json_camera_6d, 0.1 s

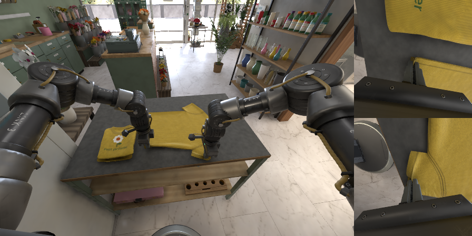R 148 192 650, -1 73 68, -7 -68 73, 2. L -160 149 696, 0 73 68, -8 -68 73, 3. Base. Camera 1404, 0 -73 -68
{"right": {"position": [0.148, 0.192, 0.650], "rotation": [-0.997, 0.045, -0.058, -0.074, -0.679, 0.731], "gripper": 0.002}, "left": {"position": [-0.160, 0.149, 0.696], "rotation": [-0.997, 0.054, -0.053, -0.076, -0.680, 0.729], "gripper": 0.003}, "base": [0.000, 0.000, 0.000]}

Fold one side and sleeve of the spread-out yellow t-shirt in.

{"right": {"position": [0.148, 0.200, 0.641], "rotation": [-0.997, 0.046, -0.058, -0.074, -0.678, 0.731], "gripper": 0.004}, "left": {"position": [-0.161, 0.158, 0.686], "rotation": [-0.997, 0.054, -0.053, -0.076, -0.679, 0.731], "gripper": 0.005}, "base": [0.000, 0.000, 0.000]}
